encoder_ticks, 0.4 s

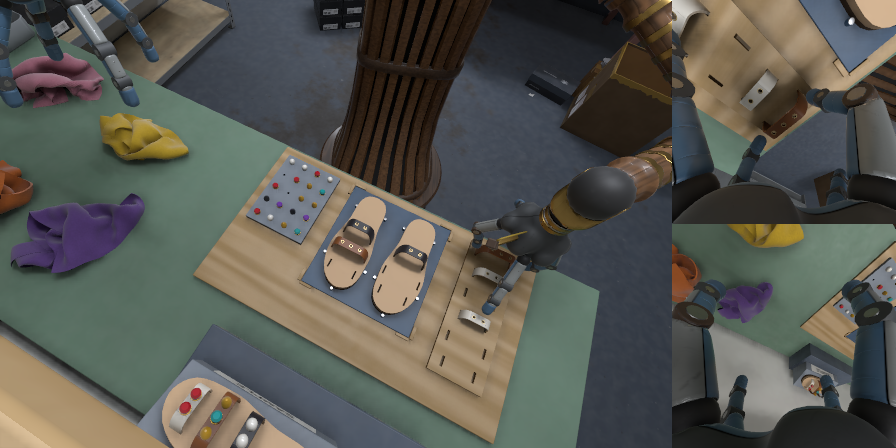R joints 93 92 -68 109 95 -95 -44, 555 -607 350, 28 1 -96, 47 87 14, 195, tips 0 -110 179, 109 0 179, 0 109 179, -109 0 179. L joints 50 73 -89 108 75 -95 127, 646 216 61, 0 -1 -100, -35 -94 1, 91, tips 0 55 179, 146 0 157, 0 -55 179, -144 0 160. Torso joints 265. Camera 945 -174 743, -42 0 -91, -13 99 6
3108,3095,1279,3290,3129,971,1553,195,0,-110,179,109,0,179,0,109,179,-109,0,179,2619,2883,1032,3279,2897,962,3493,91,0,55,179,146,0,157,0,-55,179,-144,0,160,265

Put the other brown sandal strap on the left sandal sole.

3108,3095,1279,3290,3129,971,1553,195,0,-110,179,109,0,179,0,109,179,-109,0,179,2621,2882,1022,3278,2892,972,3492,79,0,48,179,146,0,158,0,-49,179,-147,0,157,265
